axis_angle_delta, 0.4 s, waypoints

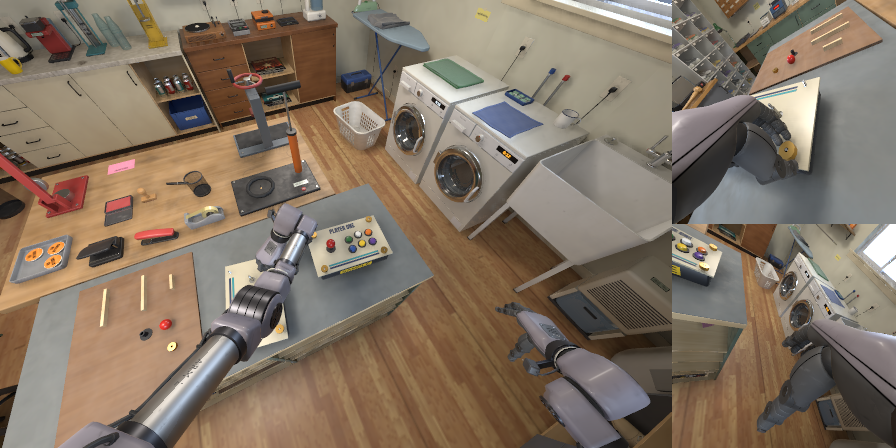R 398 -420 193, 0 0 -100, 100 0 0, 96, tips 15 -12 123, 26 105 124, 5 106 125, -16 106 122, -40 102 103. L 511 322 73, 0 8 -100, 89 -46 -4, 31, tips 15 -24 124, 23 -70 125, 5 -70 125, -11 -40 66, -27 -38 60. Base. Head 11 57. Camera 228 14 855, 53 11 -84, 20 -98 0

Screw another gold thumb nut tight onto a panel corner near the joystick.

right position: 0.0 0.0 0.0
left position: 0.2 0.0 0.1; rotation: -0.28 0.14 -0.95 0.3; gripper: 3.1; thumb: 0.0 0.0 0.0; index: 0.0 -0.1 0.0; middle: 0.0 0.0 0.1; ring: 0.0 0.0 0.0; little: 0.0 0.0 0.0
base: 0.0 0.0 0.0
head: -0.1 0.0
